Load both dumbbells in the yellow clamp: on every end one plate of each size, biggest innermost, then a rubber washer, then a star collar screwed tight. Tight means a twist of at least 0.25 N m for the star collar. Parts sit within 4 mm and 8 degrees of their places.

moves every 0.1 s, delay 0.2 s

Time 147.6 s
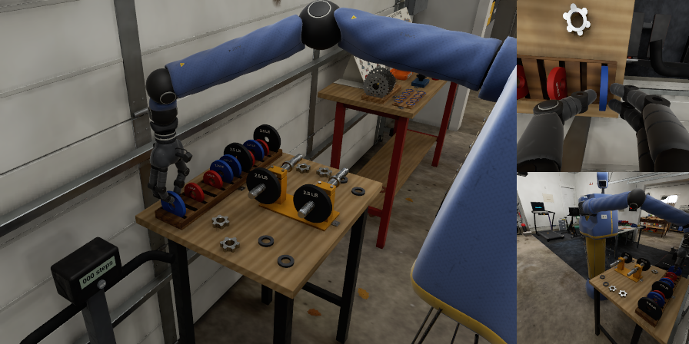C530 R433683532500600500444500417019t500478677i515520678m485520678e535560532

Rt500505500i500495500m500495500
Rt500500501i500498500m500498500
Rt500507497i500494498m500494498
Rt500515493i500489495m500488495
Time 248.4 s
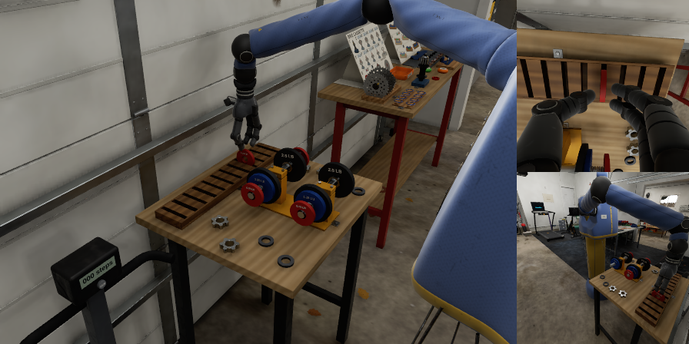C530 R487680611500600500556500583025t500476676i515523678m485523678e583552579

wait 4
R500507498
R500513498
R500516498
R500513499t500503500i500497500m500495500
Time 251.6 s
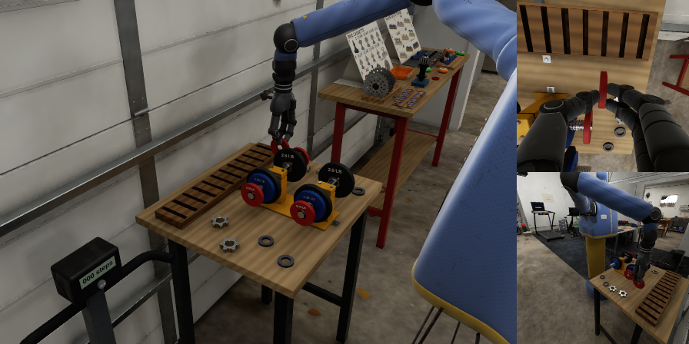C530 R525671604499600501556500583006t500485676i515514678m485513678e623540592

R557496469e563499509
R554500462e560505508
R551503458e556507506
R548504457
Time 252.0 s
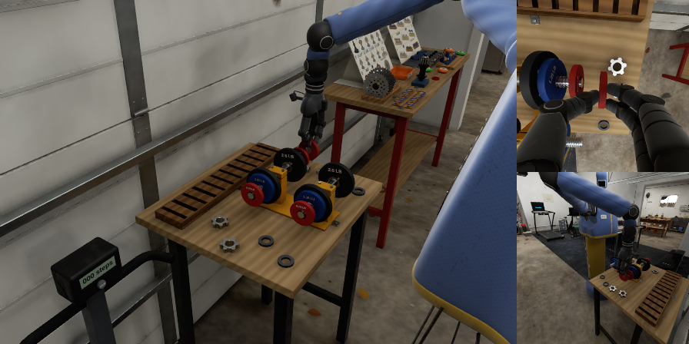C530 R546669594499600501556500583006t500485676i515514678m485513678e640537594

R547504458
R541504463
R533503469e541511501
R519501477e529507500
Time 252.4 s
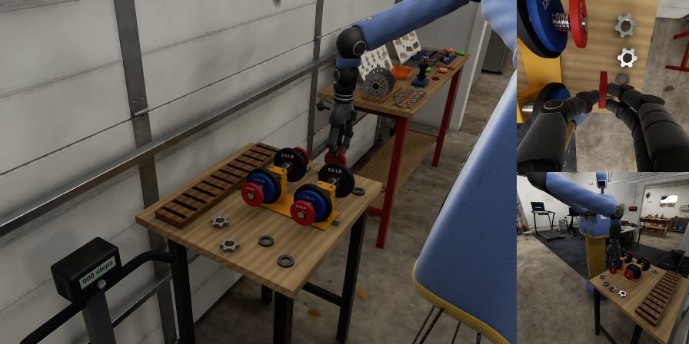C530 R566671577499600501556500583006t500485676i515514678m485513678e657538595

R507500484
R499500491
R498500495
R499499497
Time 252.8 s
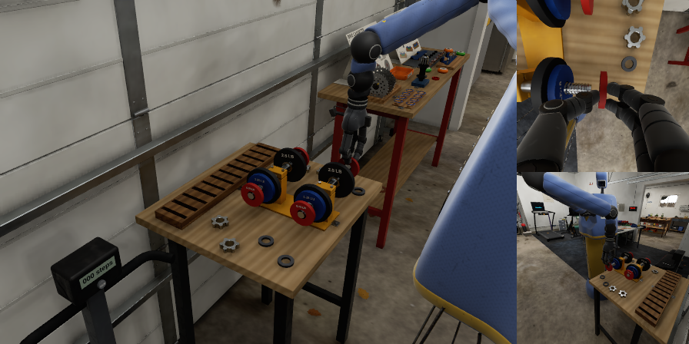C530 R573671569500600501556500583006t500485676i515514678m485513678e663538595

hold
hold
R499499498
hold
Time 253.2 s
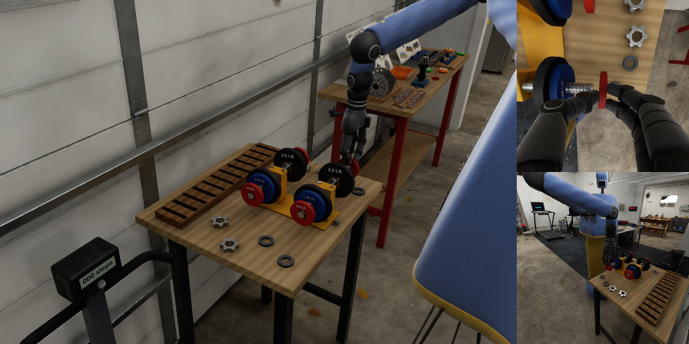C530 R573671569500600500556500583006t500485676i515514678m485513678e662538595

hold
hold
hold
R496499493
R492498487
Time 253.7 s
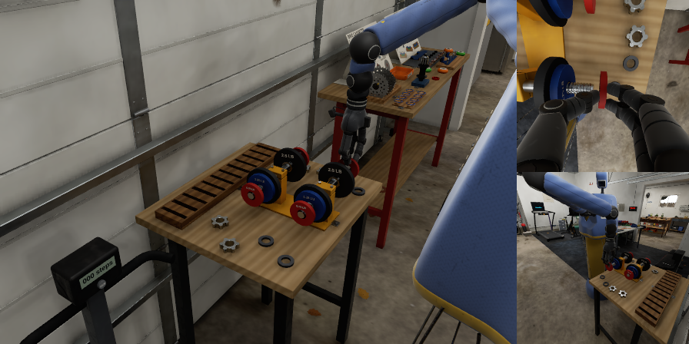C530 R573672569500600500556500583006t500485676i515514678m485513678e662538595

R489498484
R490499486t500514494i500488495m500487495
R494500490t500505498i500496498m500495498
R497499494t500499500i500501500m500501500
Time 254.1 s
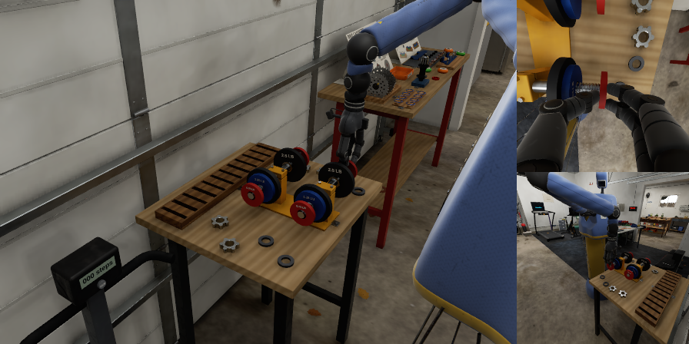C530 R570671564500600500556500583006t500485676i515514678m485513678e658538595

Rt500498500i500502500m500502500
R499499499t500497500i500503500m500503500
Rt500497500i500504500m500504500
Rt500498499i500503500m500503500
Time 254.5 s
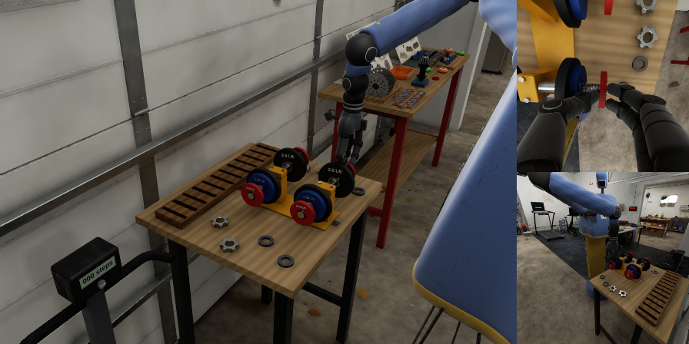C530 R569671563500600500556500583011t500482676i515516678m485516678e655538595

Rt500499500m500503500
Ri500501500
hold
Rt500499500m500501500
R499501498
hold
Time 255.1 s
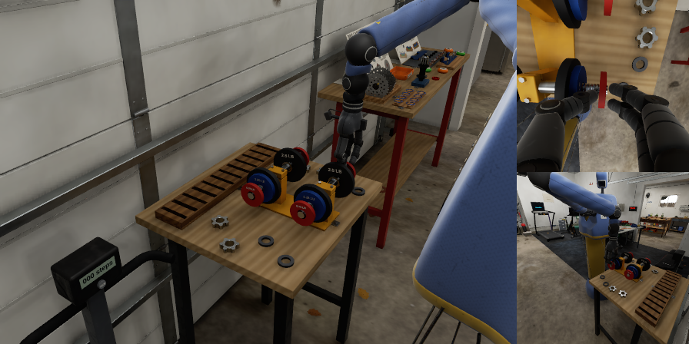C530 R569671563500600500556500583016t500481676i515519678m485520678e655538595

R499500498
hold
R499496498
R499488498t500498501
R499478498e527494498
R500470498e530490496
R500470498e530491496
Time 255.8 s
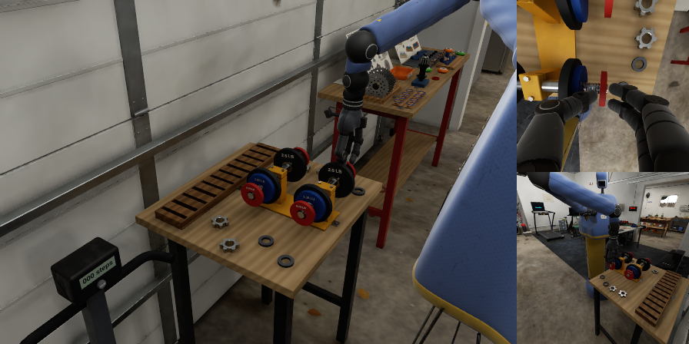C530 R569667563500600500556500583018t500479676i515519678m485520678e656535595

R499475498
R498484499
R499494499i500501500
hold
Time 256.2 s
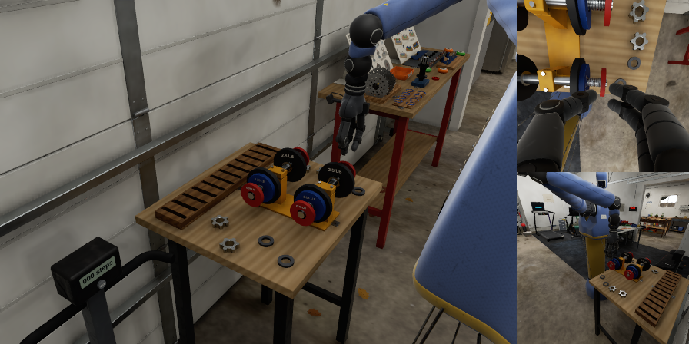C530 R569656563500600500556500583018t500479677i515519678m485520678e659529592

hold
hold
Rt500496501i500503501m500504501
Rt500481505i500520505m500520505
Rt500459507i500539506m500545506
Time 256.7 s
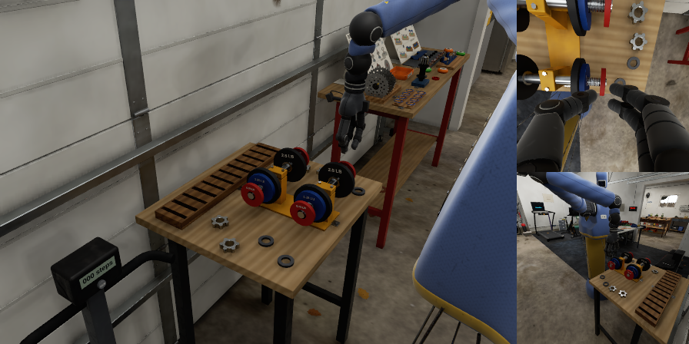C530 R569656563500600500556500583019t500479677i515520678m485520678e659529592

Rt500441500i500554502m500550502
Rt500451496i500545497m500548495
Ri500531494m500532493
Rt500486496i500518495
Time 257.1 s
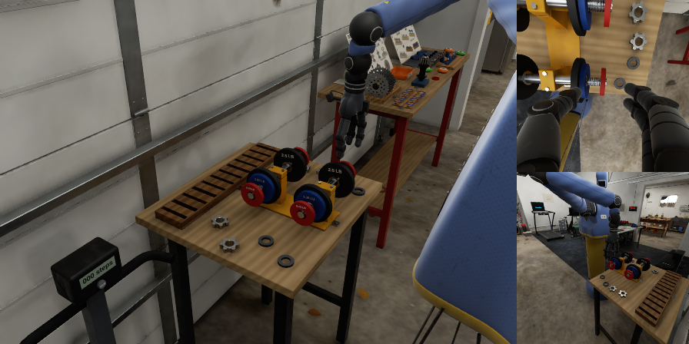C530 R569656563500600500556500583114t500429683i515566684m485566684e659529592

Rt500493497
hold
R499500500t500508499i500492499m500492499
R500501504t500512500i500488500m500488500
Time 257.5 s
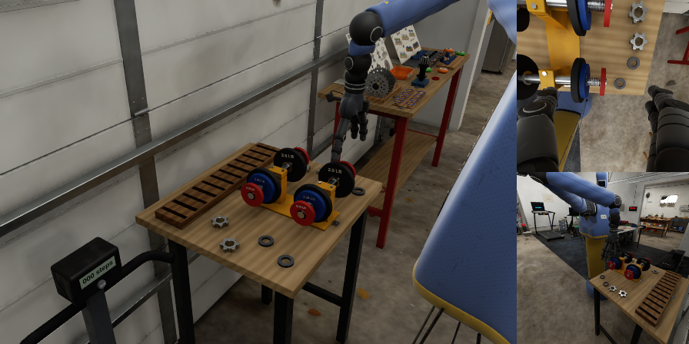C530 R569656563500600500556500583152t500408677i515590679m485590678e659529592

R501504508500501500500t500512500i500489500m500489500
R501508513500503500500t500510500i500490500m500489500
R501512518500504500500t500507500i500490500m500489500
R501516523500505500500t500506500i500490500m500489500
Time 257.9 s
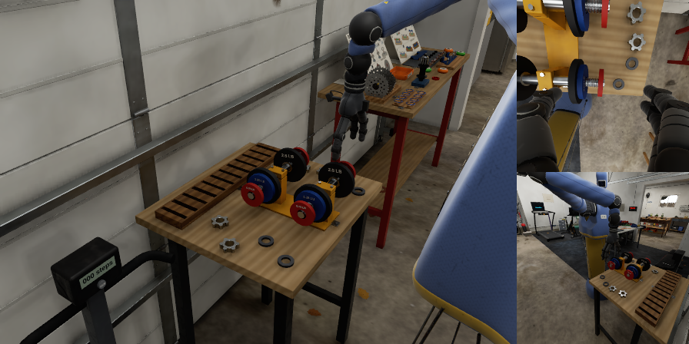C530 R569657565500600500557500582137t500419677i515579679m485579678e660530593

R502518526500506500500t500506500i500490500m500489500
R502518526500508500500t500507500i500490500m500489500e525519504
R503519524501508500500t500507500i500490500m500489500
R502518519501508500500t500508500i500489500m500489500
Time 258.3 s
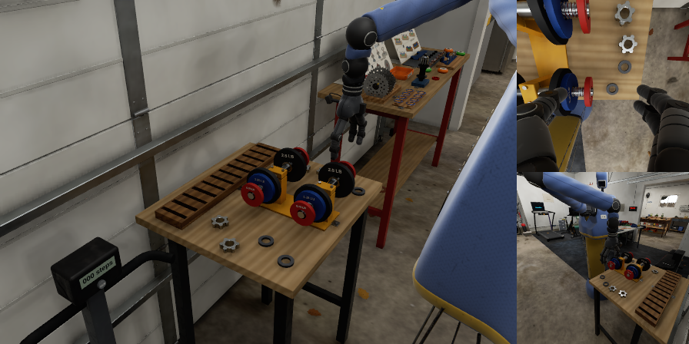C530 R570664576500600499563501577113t500429677i515565679m485564678e664536594

R502520514501507500500t500508500i500489500m500489500
R502524510501508500500t500509499i500489499m500489496e522532507
R503529509501508500500t500509499i500489493m500488491e523539508
R504533509500509501500t500509500i500488488m500488486e521536506
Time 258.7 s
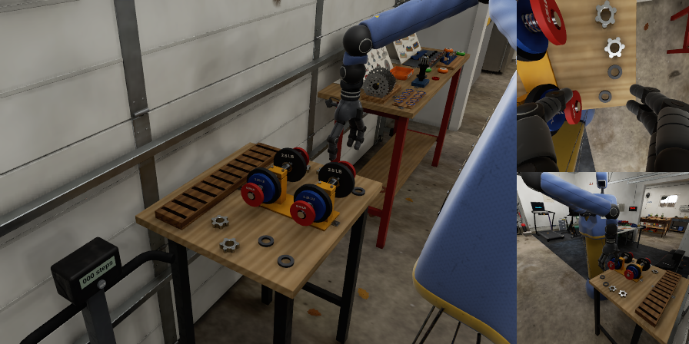C530 R571671583501600499571500571093t500437677i515554679m485552678e664540595

R504535510500508501500t500509500i500494492m500495492
R503535509501507500500t500512493i500496493m500497494
R503531509501506500500t500512488i500497494m500499497
R502526507501505501500t500509491i500500499m500500499e520532503
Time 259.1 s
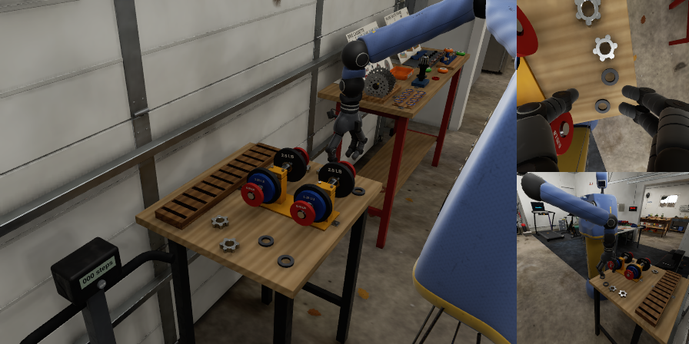C530 R573686588500600499579500561066t500450676i515539668m485538666e665553599

R502520506501503501500t500505500i500496498m500496498e522532502
R502516503500502500500t500498503i500500499m500500499
R500512502t500501496i500499498
R499508500t500502496i500499500m500499500
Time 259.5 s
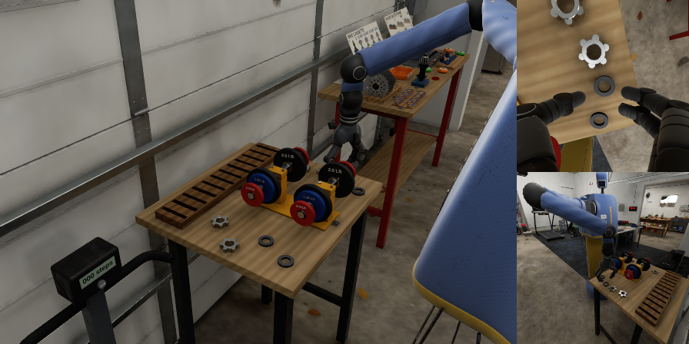C530 R574696592500600500583500556052t500461668i515536665m485535663e666562600

R499507498t500506496i500496498m500496499
Rt500500496i500500499m500501500
R500502498t500499497i500502500
R500501498
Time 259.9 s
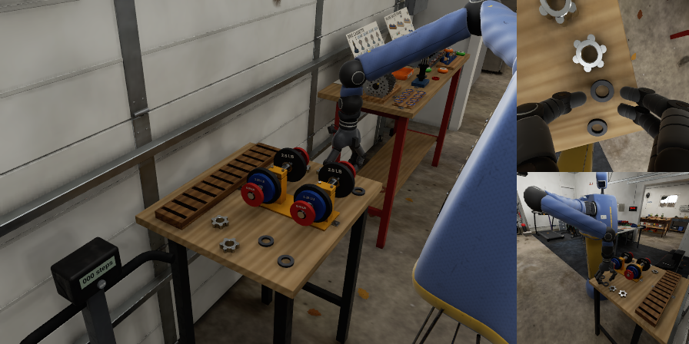C530 R574700592501600499583500555047t500464664i515534663m485534662e666563600

hold
hold
hold
R498508498
R497516498
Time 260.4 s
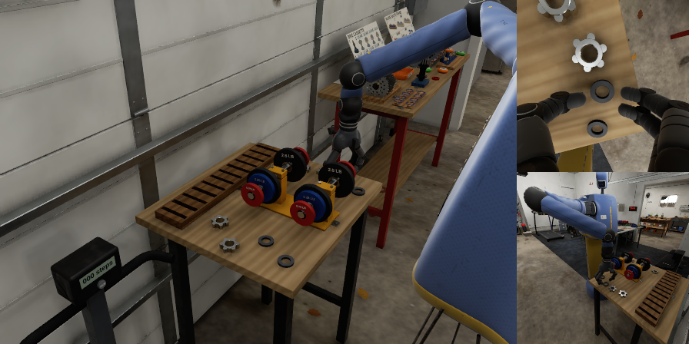C530 R574700592500600499583500555052t500462662i515537663m485536663e666564600

R498517498
R498512499501501501500t500505497i500496497m500496497
R499507498i500495497m500495497
R499503498m500495498
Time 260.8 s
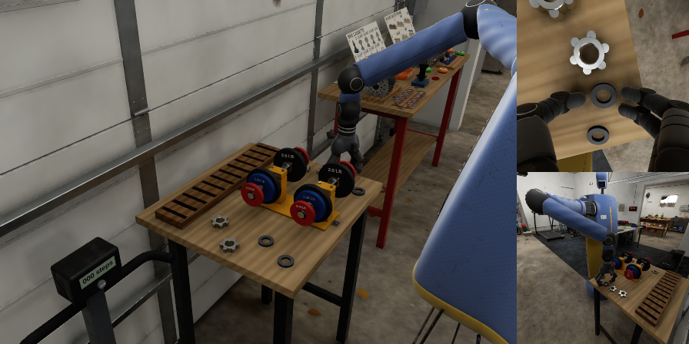C530 R573706592501600499583500555052t500462662i515536663m485536663e664567600

Ri500497499m500496499
Rt500501500i500495500m500495500
R500501498t500501500i500495500m500495500
Rt500506500i500495500m500495500
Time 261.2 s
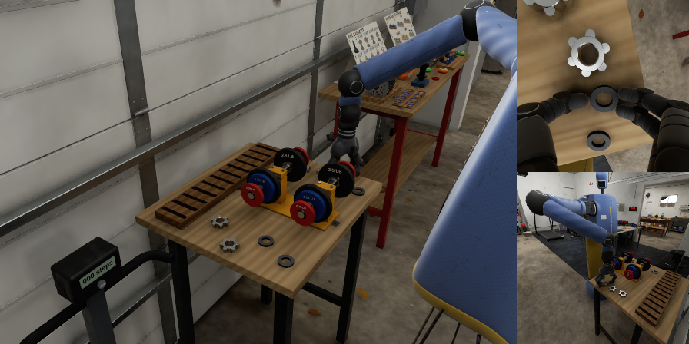C530 R573707592500600500584500555042t500467659i515531660m485531660e664567600

Rt500501500i500499500m500500501
Rt500503499i500499499m500499499
Rt500504498i500497498m500497498
Rt500506498i500495498m500496498
hold
Rt500506498m500495499
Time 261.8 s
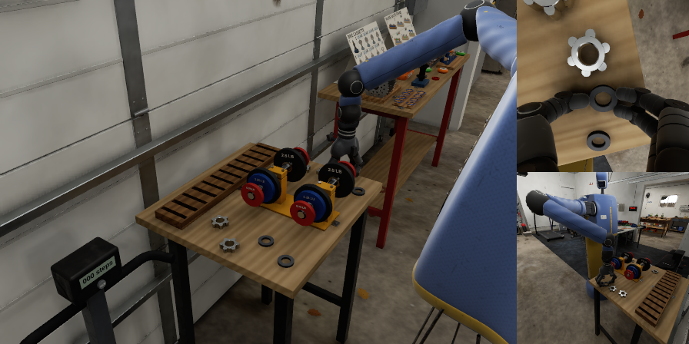C530 R573707592500600500584500555036t500469658i515528660m485528660e664568600

R500499499
R500494499
R499487498499500501500m500495498
R497479499494500504500
R494474501487500508500e544500496
R490474504480500512500e549505495
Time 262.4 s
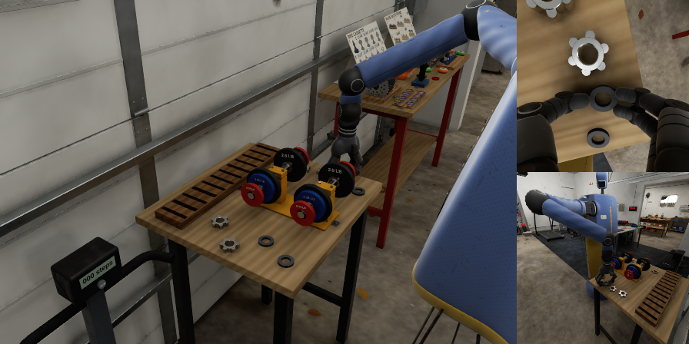C530 R573704592499600499584502555036t500469658i515528660m485528660e668566600

R485477506476499515500e544512495
R481482508475500517500e535519495
R479484509474500518500
R480486509474500518500
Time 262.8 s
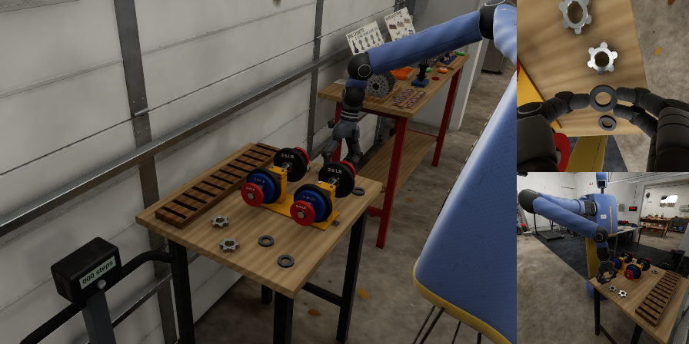C530 R568693594481594472580531551036t500469658i515528660m485528660e681568598

R480489509474500518500
R479491508474500517500
R478492506474500518500
R476493504474501518500
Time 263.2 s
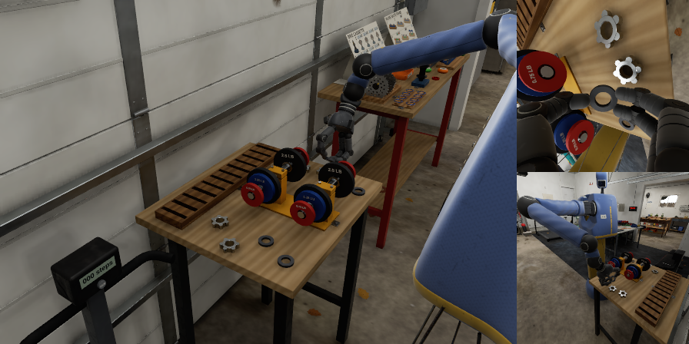C530 R560688597463575445570561536036t500469659i515528660m485528660e683574598

R476495502475501517500e485545498
R477496499477501516500e485543498
R479497496480501514500e489544495
R481497493482501513500e492551493
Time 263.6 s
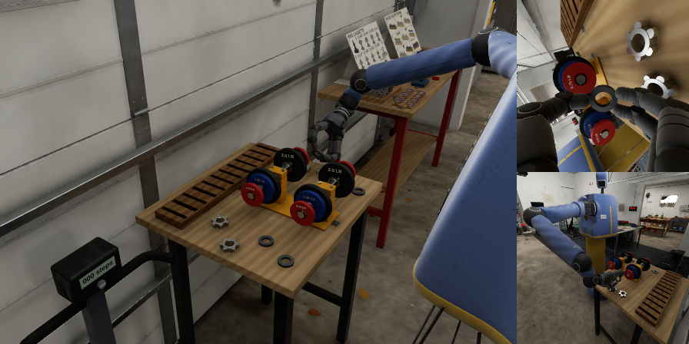C530 R549683599448536422551586507036t500469659i515528660m485528660e677592599

R482499489483501512500e495557490
R484501486485501511500e497557488
R489502486490501507500e499542490
R493501489
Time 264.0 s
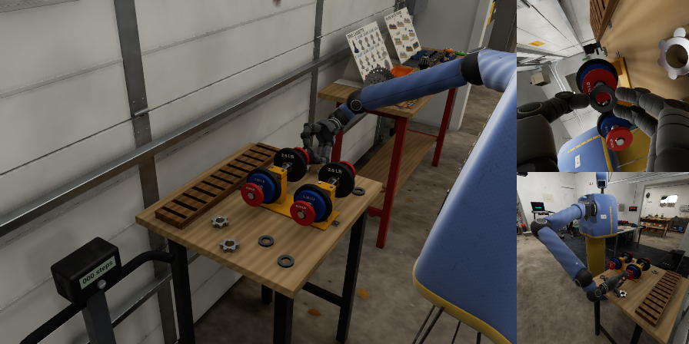C530 R541681596445508417535592485036t500469658i515528660m485528660e673609596

R495500492
R495501491
R497501493
R498500496
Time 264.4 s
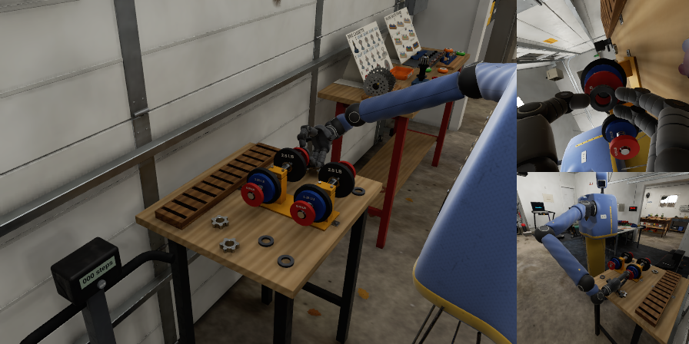C530 R538681593444500417531593479036t500469658i515528660m485528660e674613595

hold
R499500498
hold
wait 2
R497500496
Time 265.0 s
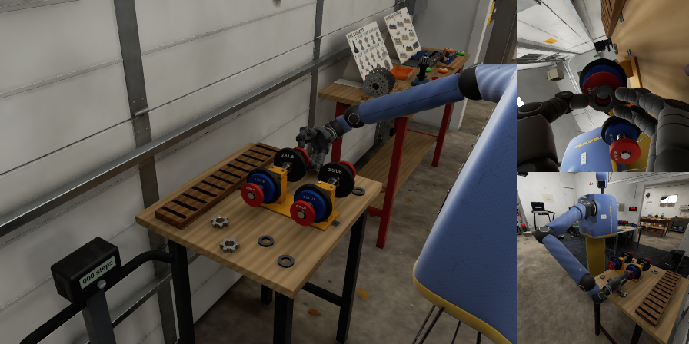C530 R537681591444500417531593479036t500469658i515528660m485528660e674614595

R495500493
R494500491
R494500491
R495500491
R495500492
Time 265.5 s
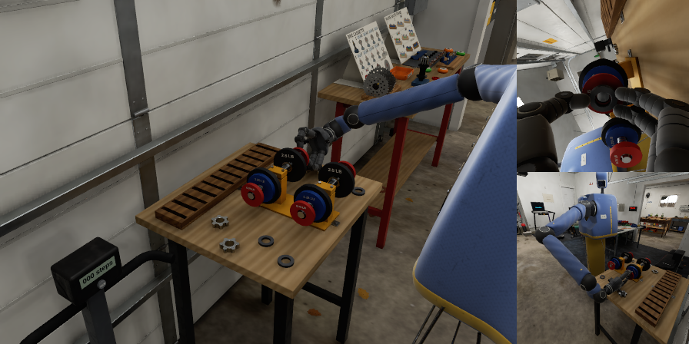C530 R535681589444500417531593479036t500469658i515528660m485528660e673615595

R497500494
hold
hold
R496500493
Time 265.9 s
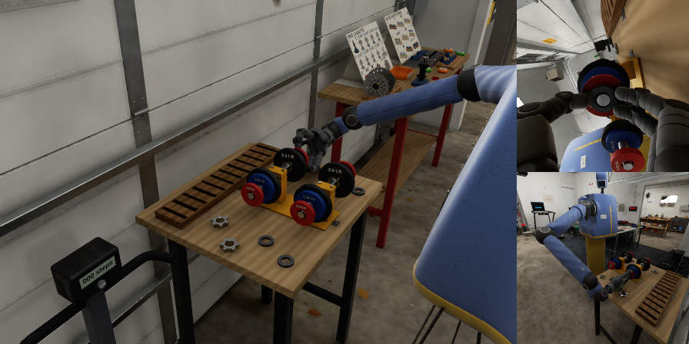C530 R534681587444500417531593479036t500469658i515528660m485528660e673615595

R493500488
R491500486
R492500488
R494500490
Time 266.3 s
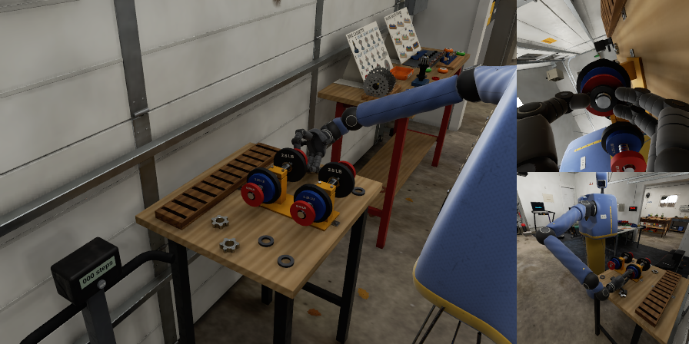C530 R532681584444500417531593479036t500469658i515528660m485528660e672616594

R496500493t500504499i500497500m500495498
R497500495t500501500i500499500m500498500
R498500496t500499500i500501500m500501500
Rt500498500i500502500m500502500
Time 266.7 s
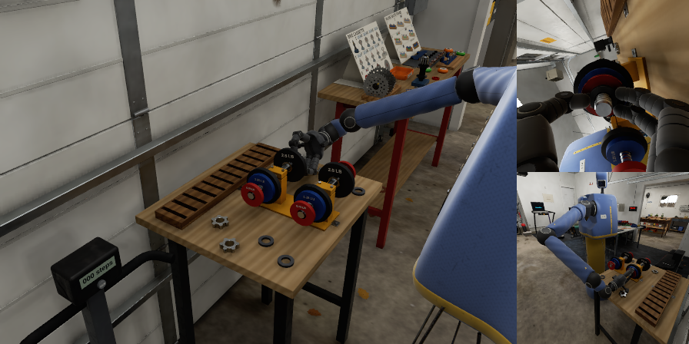C530 R530681581444500417531593479036t500469658i515528660m485528660e672617594

Rt500496500i500503500m500504500
Rt500495500i500505500m500505500
Rt500496501i500506500m500506500
Rt500499500i500506500m500506500
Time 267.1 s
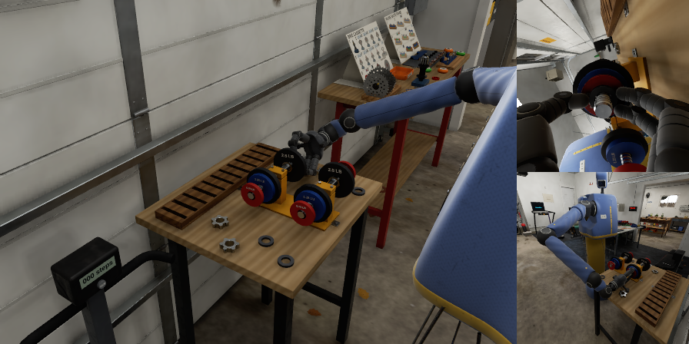C530 R530681581444500417531593479041t500466659i515530660m485530660e672617594

Ri500505500m500505500
R500500500
R506500507m500502501
R512500516501500499500t500498503i500502503m500502504
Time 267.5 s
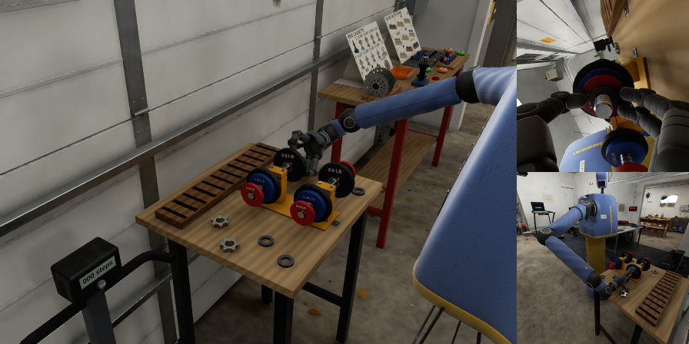C530 R530681581444500417531593479049t500464659i515535660m485535660e672617594

R519498523504500492500i500500503m500500503
R523496524509501485500e508466508
R526495517512502479500e513458508
R528498505514502476500e515456506
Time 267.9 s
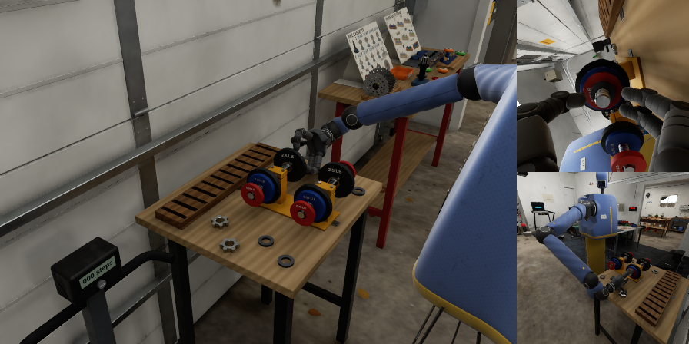C530 R535681589444507418538591482053t500462661i515538662m485538663e675608596

R529500497516503474500
R530504491517504473500
R531507487518506472500
R531508485519507472500
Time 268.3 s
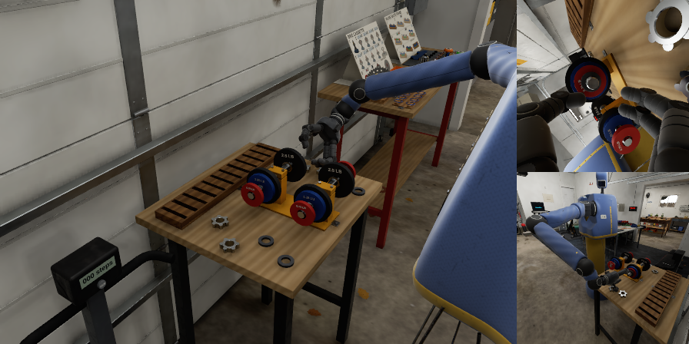C530 R547681591447540425565576495052t500462661i515537663m485537663e684591597

R529508484519508473500
R528509483520509474500
R528511482520510475500
R529512481521511476500e503486500
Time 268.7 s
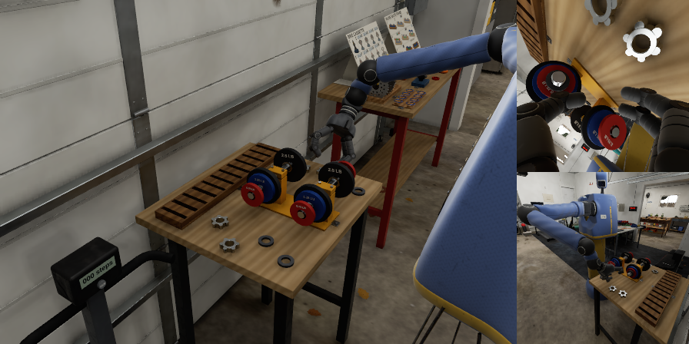C530 R559685587459570442586551500052t500462661i515537663m485537663e690582596

R530514479522513477500e498489500
R531516478522513479500
R531517478521512481500
R530518478520511484500e486499503
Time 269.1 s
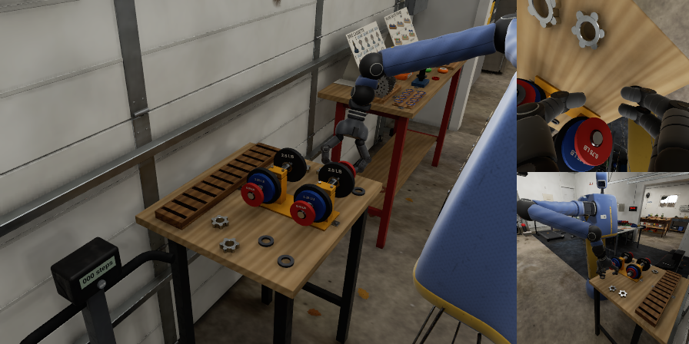C530 R573692580482595475598517492052t500462661i515537663m485537663e688575597

R522517483515508489500
R512514490508504493500
R505510495
R501506497
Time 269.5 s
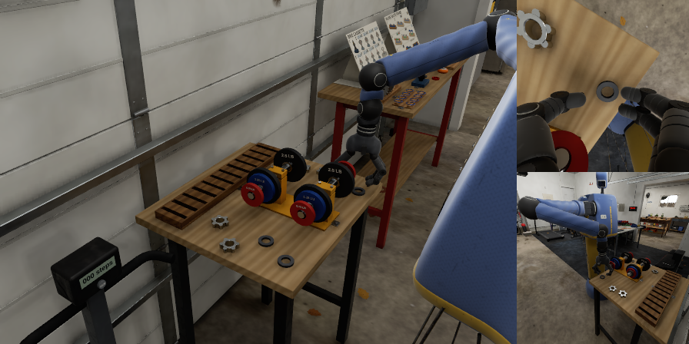C530 R584699573498600499598502480052t500462661i515537663m485537663e679574599

hold
R499501497501500500500
hold
hold
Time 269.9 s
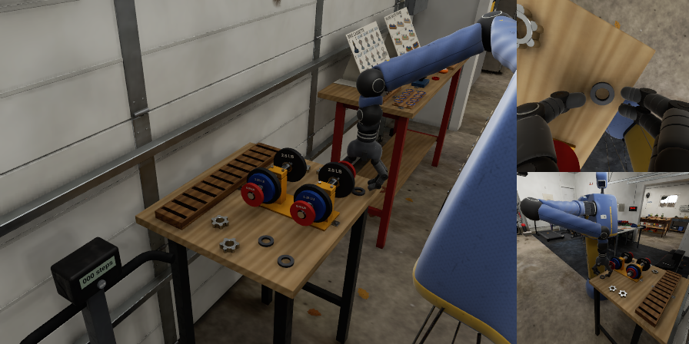C530 R585701573500600500598500480052t500462661i515537663m485537663e678575599

hold
R498508498
R498514498
R498515497
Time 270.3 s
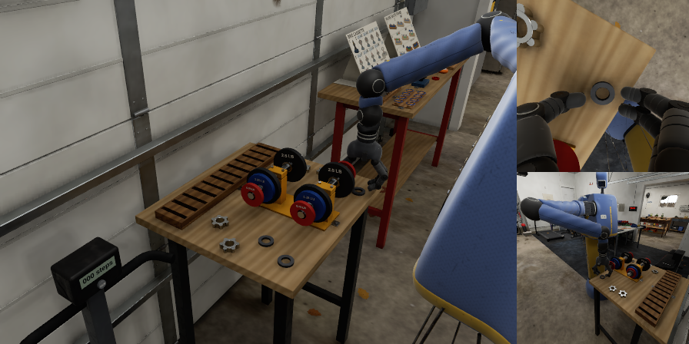C530 R585701573500600500598500480052t500462661i515537663m485537663e677576599

R498510498t500506497i500495497m500495497
R499506498
R500503498i500495498m500495498
R500502498i500495499m500495499
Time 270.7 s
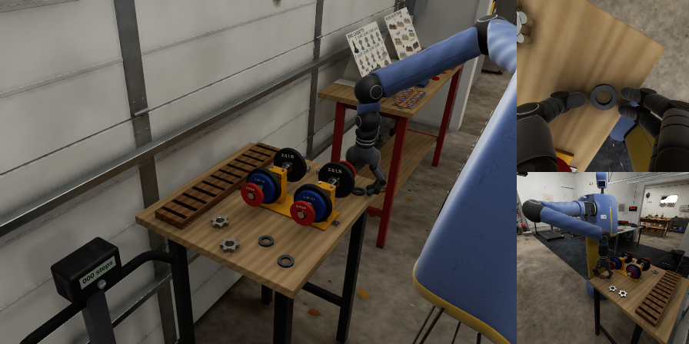C530 R584706573500600500598500480047t500465660i515534661m485534661e676578599

Ri500495500m500495500
Rt500503500i500495500m500495500
Rt500501500i500501500m500495500
Ri500499500m500499500
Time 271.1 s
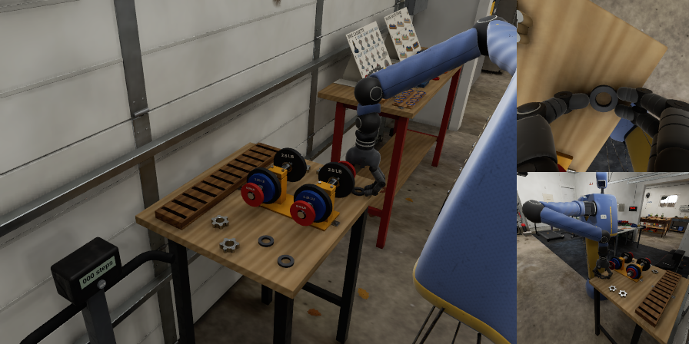C530 R585707573500600500598500480039t500468658i515529660m485529660e676578599

Rt500503499i500497499m500498499
Rt500506498i500496498m500497498
Rt500504499i500497499m500498499
Rt500505499i500497499m500497499
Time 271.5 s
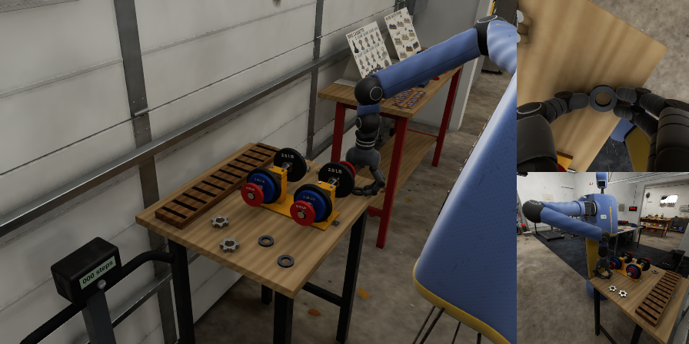C530 R584707573500600500598500480036t500469659i515528660m485528660e676578599

hold
R499499498
R499494498
R499488498498500500500
R498484499493497504500
R497483500487493509500
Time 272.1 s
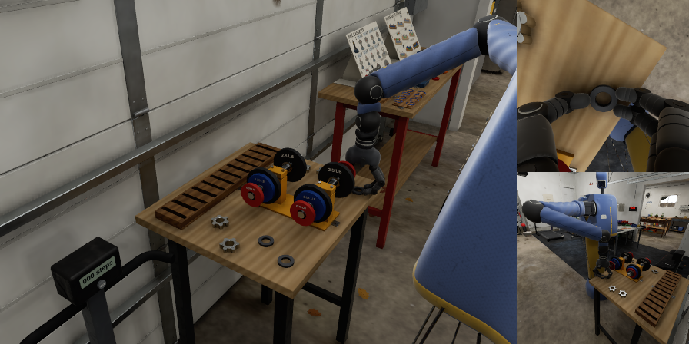C530 R584705573500600500598500480036t500469659i515528660m485528660e677577599

R497483501482490514500t500505498i500496499m500496499e567503486
R495482502478488518500e566504484
R494483502477487521500t500506497m500495498
R494485501477488522500
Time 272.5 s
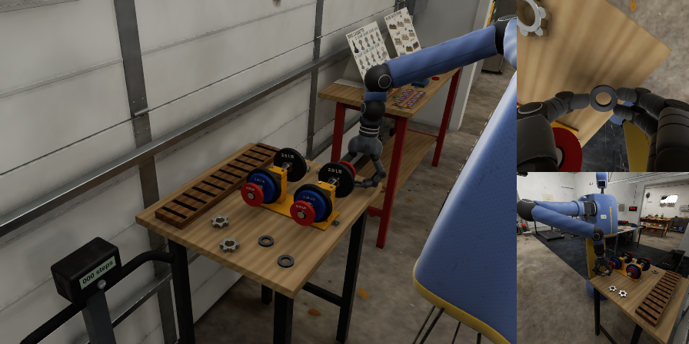C530 R582697573484596476599514491036t500469659i515528660m485528660e695577595

R494486501478489523500i500495498
R494487501478489525500
R495488501479490526500
R495488501479492527500
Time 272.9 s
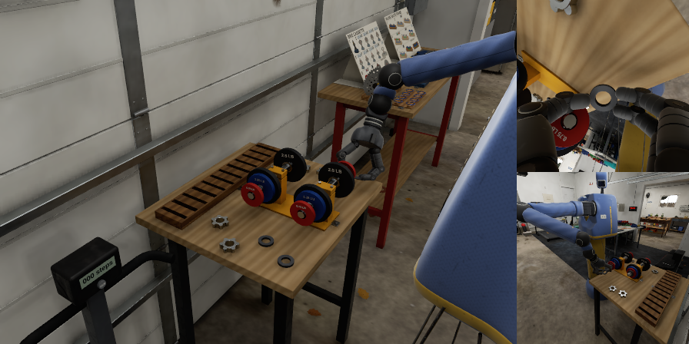C530 R579691573464575445590543499035t500470658i515528660m485527660e708581590

R495489501480493527500
R495490500481494527500
R494491499482495527500e495521500
R494492497482497527500e493524501
